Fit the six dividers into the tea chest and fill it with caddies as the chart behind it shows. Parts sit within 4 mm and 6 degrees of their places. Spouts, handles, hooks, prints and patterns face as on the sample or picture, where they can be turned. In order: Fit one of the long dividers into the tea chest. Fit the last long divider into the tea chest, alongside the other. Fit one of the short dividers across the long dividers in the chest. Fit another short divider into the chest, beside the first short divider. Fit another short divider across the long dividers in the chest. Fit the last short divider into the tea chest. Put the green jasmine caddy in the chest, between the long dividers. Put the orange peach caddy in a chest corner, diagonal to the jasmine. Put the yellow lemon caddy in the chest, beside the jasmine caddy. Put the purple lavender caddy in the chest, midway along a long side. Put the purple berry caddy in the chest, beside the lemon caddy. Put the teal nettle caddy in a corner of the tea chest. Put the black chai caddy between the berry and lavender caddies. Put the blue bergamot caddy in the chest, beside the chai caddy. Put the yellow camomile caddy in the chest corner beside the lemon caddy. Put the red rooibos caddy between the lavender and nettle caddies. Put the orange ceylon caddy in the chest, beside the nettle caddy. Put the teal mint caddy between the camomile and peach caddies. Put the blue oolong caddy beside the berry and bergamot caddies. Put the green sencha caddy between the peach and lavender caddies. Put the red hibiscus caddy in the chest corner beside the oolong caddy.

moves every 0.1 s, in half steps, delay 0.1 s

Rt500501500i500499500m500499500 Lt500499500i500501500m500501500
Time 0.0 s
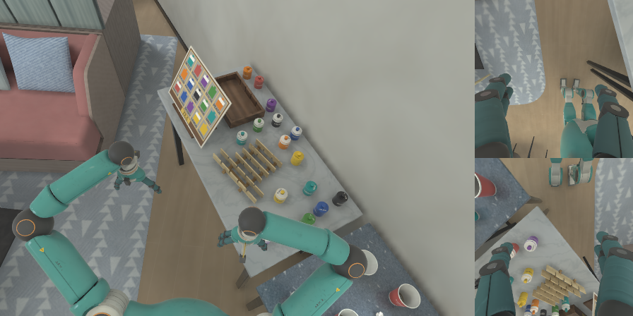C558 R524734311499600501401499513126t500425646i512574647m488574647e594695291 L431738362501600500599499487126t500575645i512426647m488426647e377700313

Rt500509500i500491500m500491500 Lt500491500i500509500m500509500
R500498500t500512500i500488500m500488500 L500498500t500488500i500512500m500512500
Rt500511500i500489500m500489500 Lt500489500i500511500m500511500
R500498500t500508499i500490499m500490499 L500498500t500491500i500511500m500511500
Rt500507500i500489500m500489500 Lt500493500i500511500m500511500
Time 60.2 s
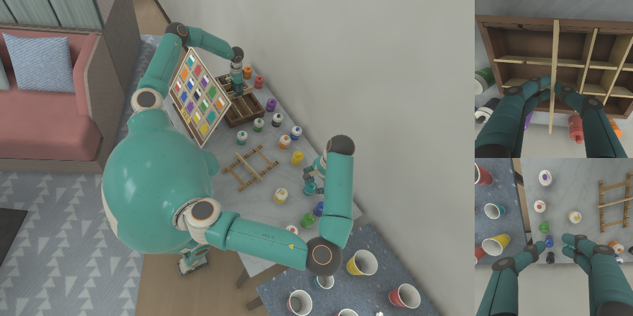C558 R585714360500600500452500588025t500479645i512520647m488520647e566672289 L523771519509599497453507588000t500507645i512491647m488491646e456677498

L500516500
L496512498
L495508497
L496510498498500504500
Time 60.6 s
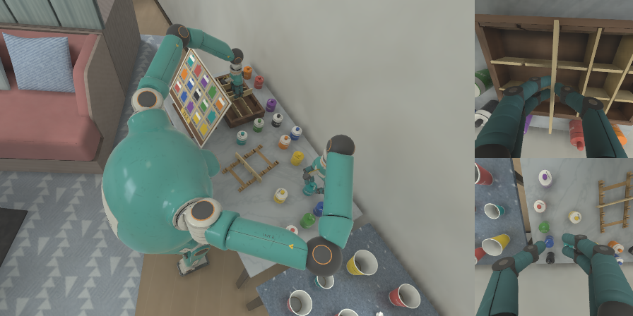C558 R585714360500600500452500588025t500479645i512520647m488520647e566672289 L523774519510599495453509588000t500507645i512491647m488491646e456679498

L502512501496500507500
L504520502495500509500
L504524502495500509500
L504530502
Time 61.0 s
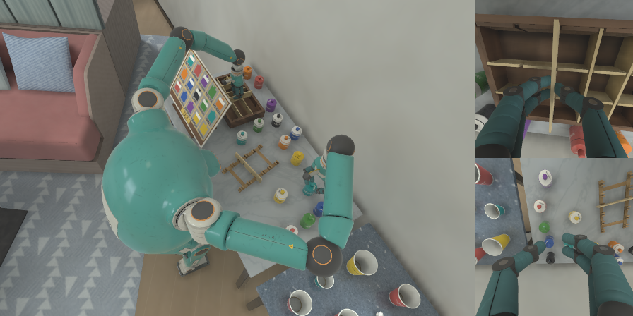C558 R585714360500600500452500588025t500479645i512520647m488520647e566672289 L523777519505600492453509588000t500507645i512491647m488491646e459681498

L502532501
L502532501t500478487i500521489m500519490
L502526501500500500500t500483491i500516492m500515493
L502516501t500494497i500506498m500505498
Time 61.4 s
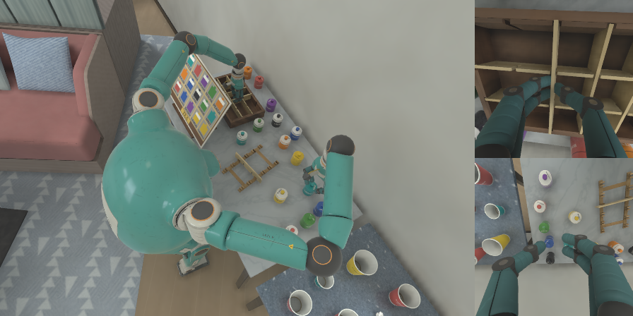C558 R585714360500600500452500588025t500479645i512520647m488520647e566672289 L523783519504600492453509588000t500507645i512491647m488491646e463686497

L500508500t500501500i500499500m500499500
L500504500t500502500i500498500m500498500
Lt500503500i500497500m500497500
Lt500503500i500496500m500496500
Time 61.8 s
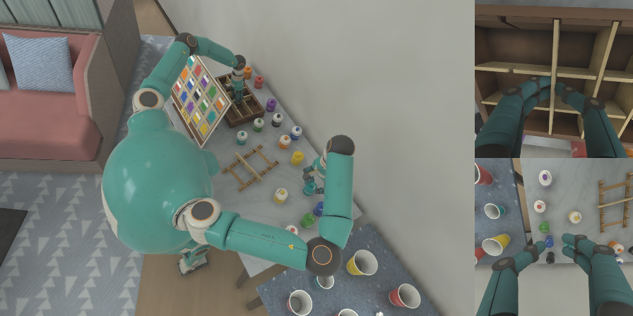C558 R585714360500600500452500588025t500479645i512520647m488520647e566672289 L523784519503600491453509588003t500509645i512489647m488489646e463687497

Lt500511500i500492500m500491500
Lt500509500i500494500m500494500
hold
hold
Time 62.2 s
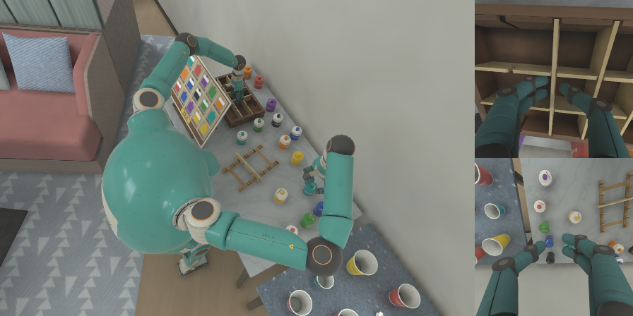C558 R585714360500600500452500588025t500479645i512520647m488520647e566672289 L523784519503600491453509588017t500517645i512483647m488483646e464687497

L500476500
L502452496500502500500
L513438480500506500500
L528440456499512502500
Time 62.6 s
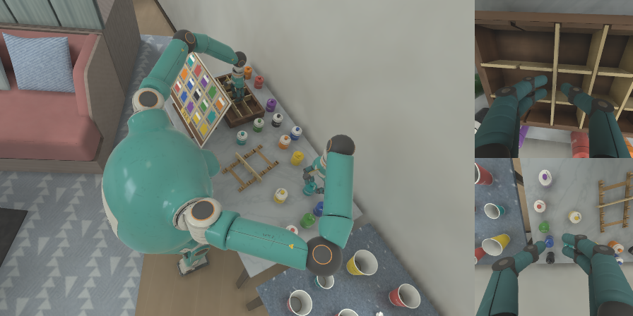C558 R585714360500600500452500588025t500479645i512520647m488520647e566672289 L524778519504600492454509588020t500519645i512482647m488482646e462684497

L545450426500522500500
L553466399502532501500e535466478
L550478384502542501500e543470475
L543484378500550500500e543476475
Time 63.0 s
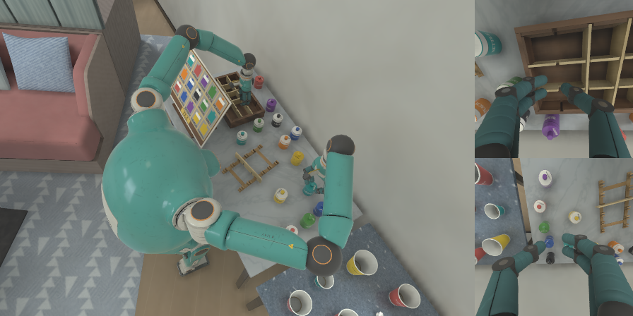C558 R585714360500600500452500588025t500479645i512520647m488520647e566672289 L533768501501600492471508595020t500519645i512482647m488482646e466677494

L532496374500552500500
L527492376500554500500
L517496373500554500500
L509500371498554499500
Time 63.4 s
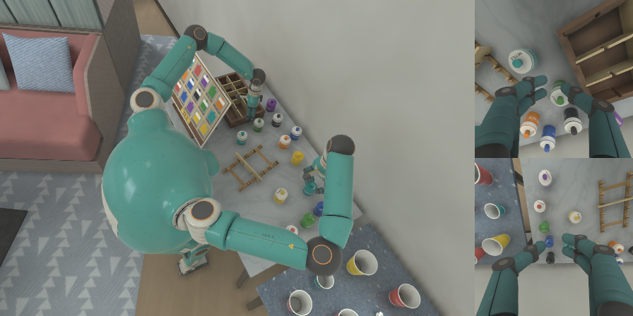C558 R585714360500600500452500588025t500479645i512520647m488520647e566672289 L539766478499600493505507600020t500519645i512482647m488482646e475672489

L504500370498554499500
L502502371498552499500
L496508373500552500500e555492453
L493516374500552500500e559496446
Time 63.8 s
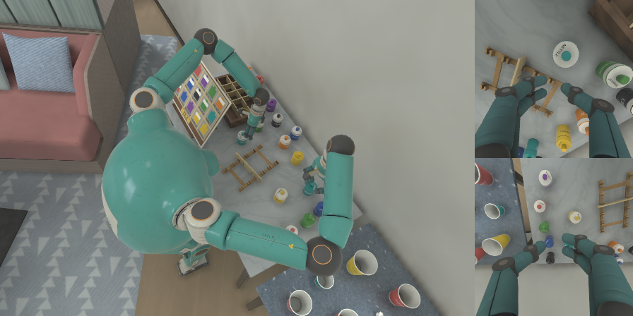C558 R585714360500600500452500588025t500479645i512520647m488520647e566672289 L540767450496600494543507590020t500519645i512482647m488482646e484670482

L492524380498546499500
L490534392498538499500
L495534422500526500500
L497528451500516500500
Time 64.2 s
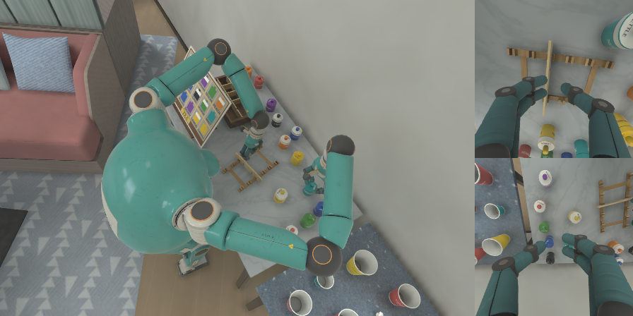C558 R585714360500600500452500588025t500479645i512520647m488520647e566672289 L538773422495600496573507568021t500519645i512482647m488482646e497671470

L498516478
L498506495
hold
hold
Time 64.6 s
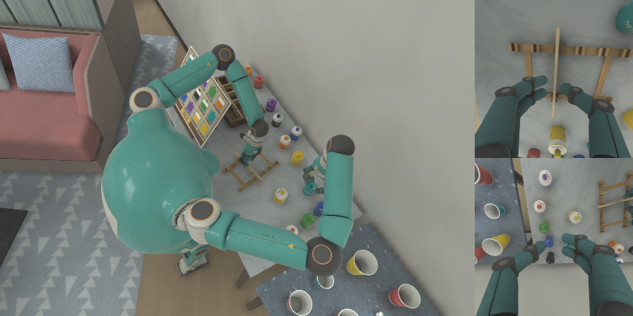C558 R585714360500600500452500588025t500479645i512520647m488520647e566672289 L538776418495600496576507565021t500519645i512482647m488482646e501674466

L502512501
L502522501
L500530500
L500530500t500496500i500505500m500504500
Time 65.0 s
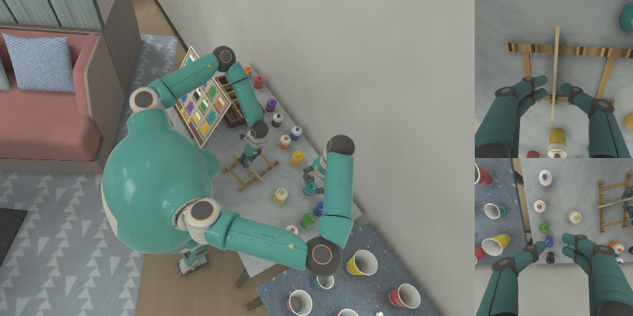C558 R585714360500600500452500588025t500479645i512520647m488520647e566672289 L538779418495600496576507565021t500519645i512482647m488482646e502676466

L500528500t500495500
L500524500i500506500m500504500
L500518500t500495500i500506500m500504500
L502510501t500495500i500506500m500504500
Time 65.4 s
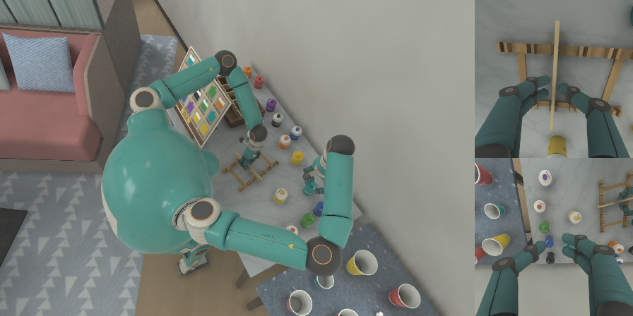C558 R585714360500600500452500588025t500479645i512520647m488520647e566672289 L538784418494600496576507565012t500515645i512487647m488485646e503680465

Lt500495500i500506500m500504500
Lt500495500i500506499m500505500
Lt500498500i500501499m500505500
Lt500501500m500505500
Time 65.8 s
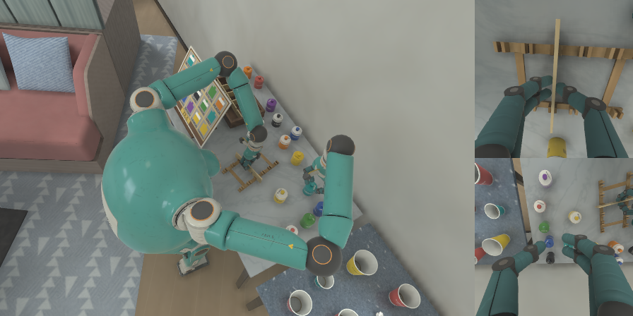C558 R585714360500600500452500588025t500479645i512520647m488520647e566672289 L539785418495600496576507565003t500510646i512491647m488490646e504681465

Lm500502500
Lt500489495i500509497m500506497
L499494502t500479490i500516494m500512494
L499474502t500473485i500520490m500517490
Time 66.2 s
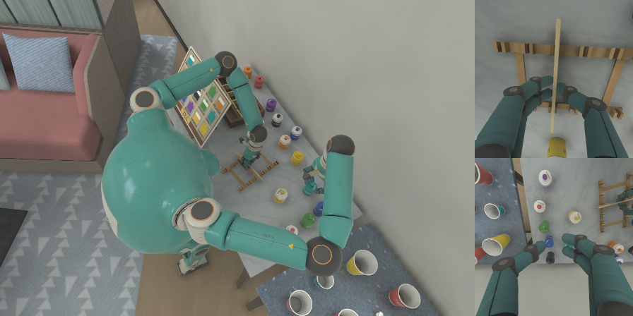C558 R585714360500600500452500588025t500479645i512520647m488520647e566672289 L539785418495600496576507565001t500510645i512492646m488492646e504681465

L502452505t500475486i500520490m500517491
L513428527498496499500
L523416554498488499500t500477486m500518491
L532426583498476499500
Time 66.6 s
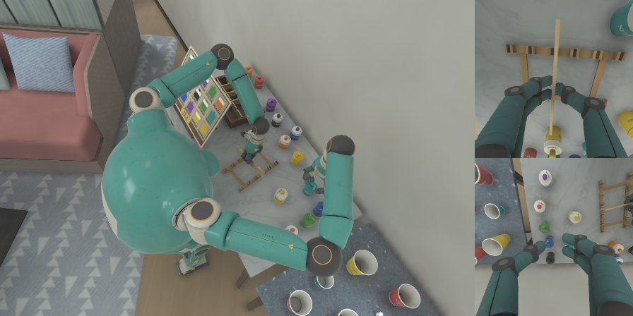C558 R585714359500600500452500588025t500479645i512520647m488520647e566672289 L540773422495600495574507566000t500508645i512492647m488492646e500675468

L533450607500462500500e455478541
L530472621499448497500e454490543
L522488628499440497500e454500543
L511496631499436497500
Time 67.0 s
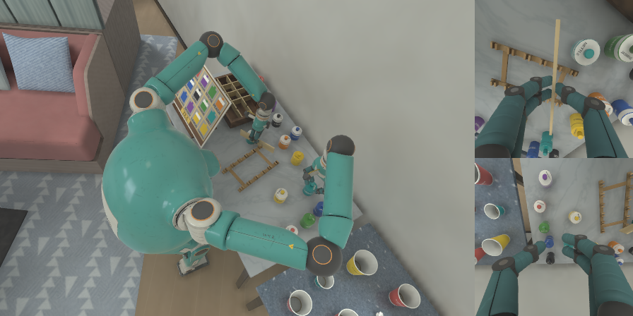C558 R585714360500600500452500588025t500479645i512520647m488520647e566672289 L547763445498600493551507586000t500508645i512492647m488492646e490670477

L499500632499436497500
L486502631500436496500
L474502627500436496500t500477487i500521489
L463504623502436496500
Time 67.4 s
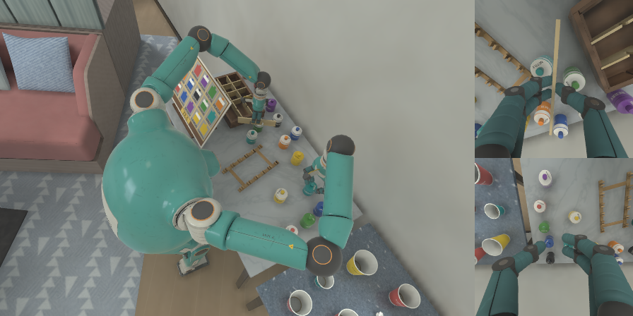C558 R585714360500600500452500588025t500479645i512520647m488520647e566672289 L546763473504600493505507600000t500508645i512492647m488492646e479671486

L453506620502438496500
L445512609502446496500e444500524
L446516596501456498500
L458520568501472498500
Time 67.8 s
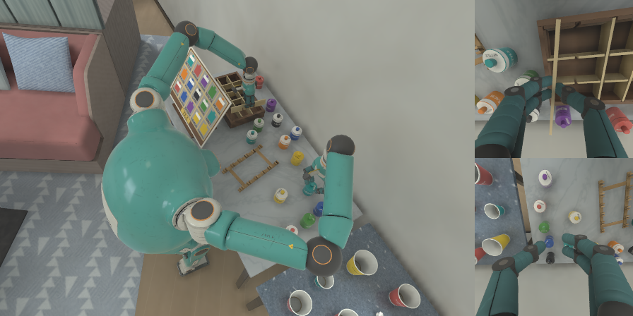C558 R585714360500600500452500588025t500479645i512520647m488520647e566672289 L535765498509599496463507593000t500508645i512492647m488492646e466672493

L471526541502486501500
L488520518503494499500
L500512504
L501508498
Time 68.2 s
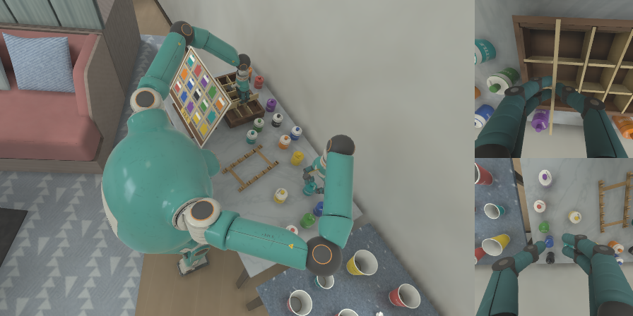C558 R585714360500600500452500588025t500479645i512520647m488520647e566672289 L530770506510599498454507588000t500508645i512492647m488492646e461674495

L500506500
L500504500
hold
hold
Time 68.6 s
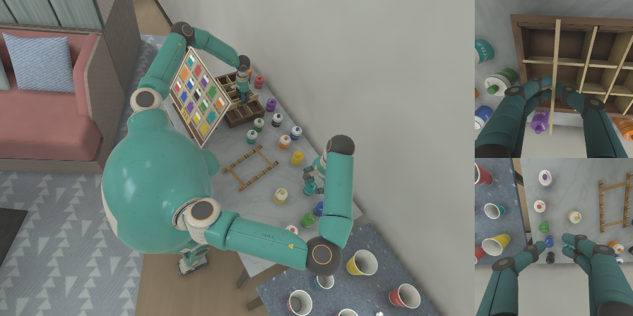C558 R585714360500600500452500588025t500479645i512520647m488520647e566672289 L531771506510599498454506588000t500508645i512492647m488492646e461674495

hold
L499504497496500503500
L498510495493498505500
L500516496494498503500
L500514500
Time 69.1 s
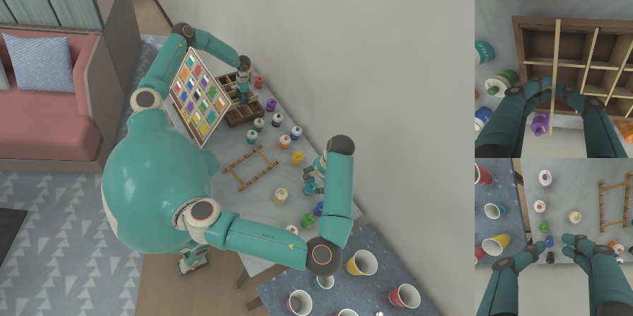C558 R585714360500600500452500588025t500479645i512520647m488520647e566672289 L530771506509600496453507588000t500508645i512492647m488492646e462676495

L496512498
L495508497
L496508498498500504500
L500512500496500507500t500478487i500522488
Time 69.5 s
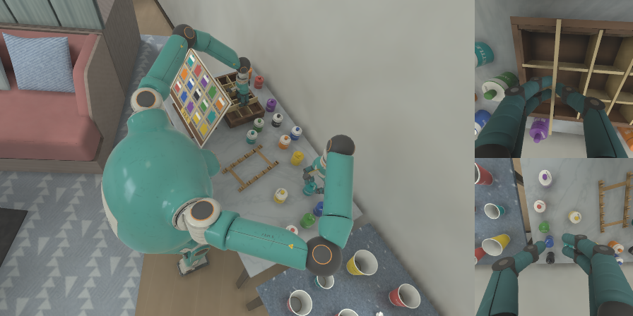C558 R585714360500600500452500588025t500479645i512520647m488520647e566672289 L530774505508600494453509588000t500508645i512493646m488492646e463677496

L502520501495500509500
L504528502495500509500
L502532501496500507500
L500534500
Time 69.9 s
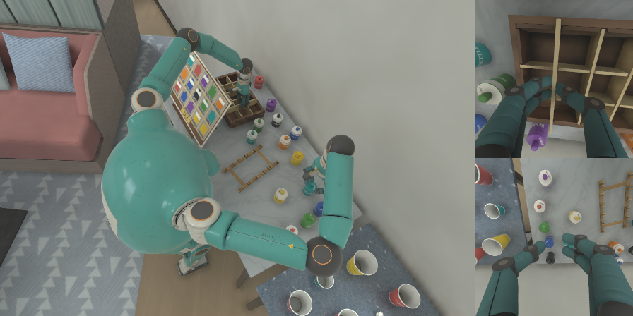C558 R585714360500600500452500588025t500479645i512520647m488520647e566672289 L531777506503600491452509587000t500508645i512493646m488492646e467680495

L500532500
L500526500t500483492i500517492m500513494
L500518500t500494498i500506498m500505499
L500510500t500501500i500499500m500499500
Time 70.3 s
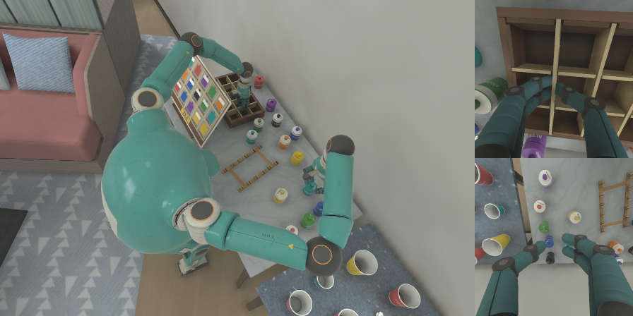C558 R585714360500600500452500588025t500479645i512520647m488520647e566672289 L531783506502600491452509587000t500508645i512493646m488492646e469684495

Lt500502500i500498500m500498500
Lt500503499i500497499m500497499
L500504500t500504500i500496500m500496500
Lt500509500i500490500m500491500
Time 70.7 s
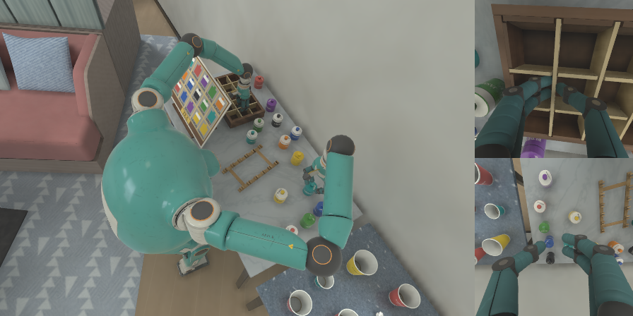C558 R585714360500600500452500588025t500479645i512520647m488520647e566672289 L531785506502600491452509587004t500511645i512490647m488490646e469685495

Li500492500m500493500
Lt500505500m500495500
Li500498500
L500492500
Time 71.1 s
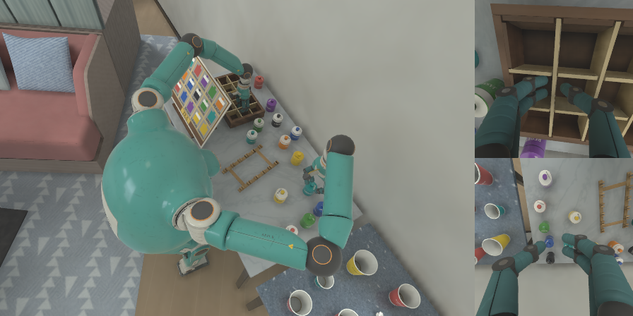C558 R585714360500600500452500588025t500479645i512520647m488520647e566672289 L531785506502600491452509587019t500519645i512482646m488483646e469685495

L500472500
L505450496502500501500
L518436483
L534438462504500502500t500502500i500498500m500497500
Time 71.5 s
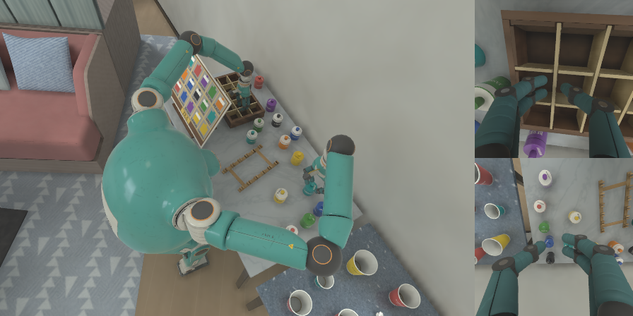C558 R585714360500600500452500588025t500479645i512520647m488520647e566672289 L531779505502600491452508587020t500519645i512482646m488482646e468682494

L558452438506500501500
L574470422508500502500e565474460
L579486418509500500500e576484452
L570496429509500500500
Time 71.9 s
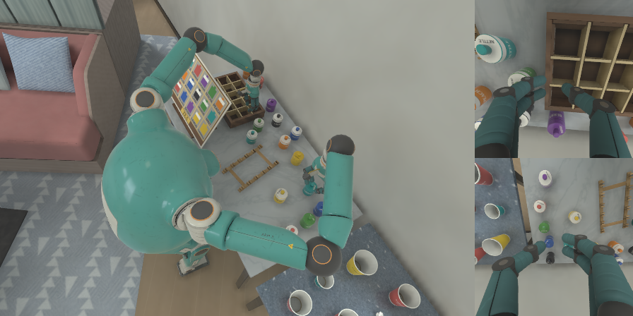C558 R585714360500600500452500588025t500479645i512520647m488520647e566672289 L542769493501600495452505588024t500521645i512480646m488480646e476675489

L551500448
L532504467503500499500
L515502485502500501500
L505500496
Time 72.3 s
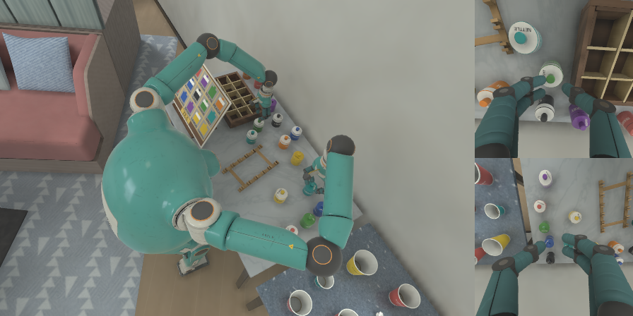C558 R585714360500600500452500588025t500479645i512520647m488520647e566672289 L553768482500600499452501588024t500521645i512480646m488479646e487675481

hold
hold
hold
L497514501
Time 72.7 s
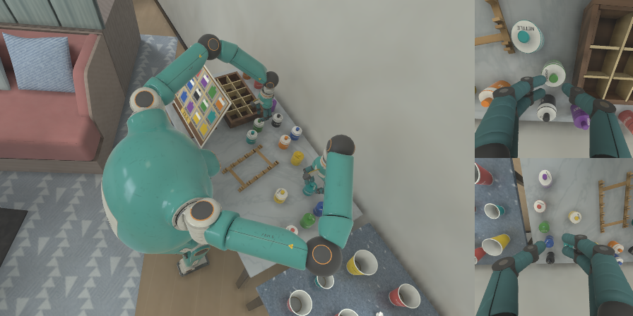C558 R585714360500600500452500588025t500479645i512520647m488520647e566672289 L554768481500600500452500588024t500521645i512480646m488479646e488675481

L496526503
L497536501
L499536502t500497500i500504500m500503500
L500530500t500496500i500505500m500504500
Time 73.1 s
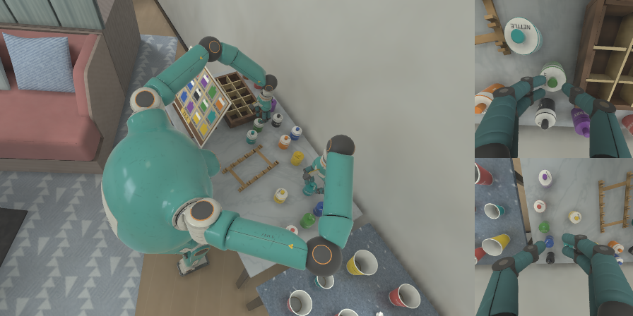C558 R585714360500600500452500588025t500479645i512520647m488520647e566672289 L554774481500600500452500588024t500521645i512480646m488479646e489678481

L500518500t500496500
L500508500t500496500i500505500m500504500
Lt500496500i500505500m500504500
L500500500t500496500i500505500m500504500
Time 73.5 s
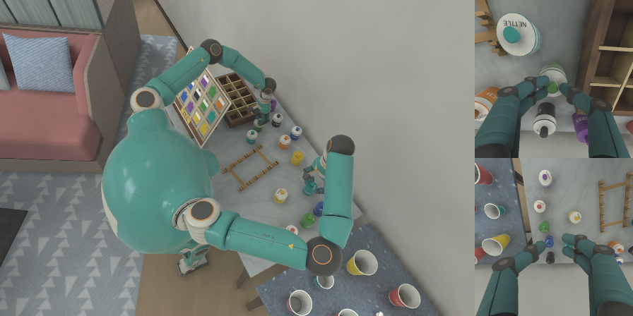C558 R585714360500600500452500588025t500479645i512520647m488520647e566672289 L554777481500600500452500588015t500516645i512485647m488484646e489680481

Lt500496500i500505500m500504500
Lt500501500i500500499m500504500
Lt500499500i500502499m500499500
Lt500495498i500504498m500502499
